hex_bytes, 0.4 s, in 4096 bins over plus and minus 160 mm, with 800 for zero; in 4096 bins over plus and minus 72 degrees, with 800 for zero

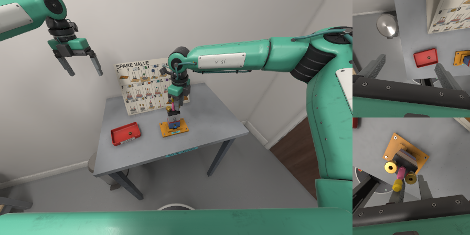R 13 366 430, 0 100 0, 51 0 86, 29. L -384 228 483, 0 100 0, 100 0 1, 110. Camera 530, 0 72 69, 100 0 0

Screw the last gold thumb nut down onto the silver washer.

8248408077F380428DBB7800800800800800800000
